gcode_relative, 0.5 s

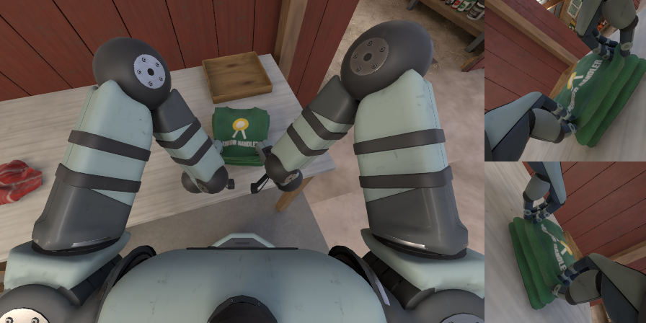R 434 -63 863, 34 0 -94, 88 36 31, 5, tips 15 29 105, 18 48 106, 3 46 105, -11 45 102. L 440 82 864, 35 0 -94, -92 19 -35, 3, tips 12 -31 105, 18 -46 107, 3 -46 105, -11 -45 102. Base. Head 0 62. Camera 119 0 1412, 47 0 -88, 0 -100 0

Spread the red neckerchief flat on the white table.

T1 G91 G1 X0.0 Y0.0 Z0.0 A0.0 B0.0 C0.0 S15.8
T1 M100 (thumb) -0.1 -3.7 1.0
T1 M100 (index) 0.2 2.3 -0.2
T1 M100 (middle) 0.2 4.1 0.5
T1 M100 (ring) 0.7 6.5 -0.1
T2 G91 G1 X-0.3 Y0.0 Z-0.5 A0.0 B0.1 C-0.5 S14.9
T2 M100 (thumb) -0.5 2.9 0.2
T2 M100 (index) 0.3 -2.1 0.5
T2 M100 (middle) 0.3 -1.5 -0.3
T2 M100 (ring) 0.0 -4.1 -1.0
